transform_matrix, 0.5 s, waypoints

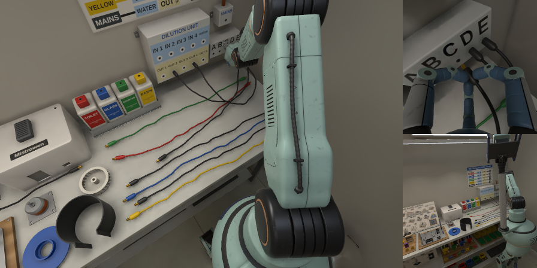R 640 -369 122, 75 -38 -54, -66 -44 -60, 11, tips 0 -11 129, 14 6 132, -14 5 133. Base. Head -32 58. Camera 29 173 695, 45 -28 -85, -53 -85 0
matrix: 0.009 -0.664 0.748 0.640 -0.810 -0.443 -0.384 -0.369 0.586 -0.602 -0.542 0.122; gripper: 0.011; thumb: 0.000 -0.011 0.129; index: 0.014 0.006 0.132; middle: -0.014 0.005 0.133
base: 0.000 0.000 0.000
head: -0.557 1.011

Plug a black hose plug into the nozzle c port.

matrix: 0.041 -0.656 0.754 0.646 -0.808 -0.465 -0.361 -0.370 0.588 -0.595 -0.549 0.121; gripper: 0.000; thumb: 0.000 -0.009 0.129; index: 0.003 0.002 0.125; middle: -0.002 0.003 0.126
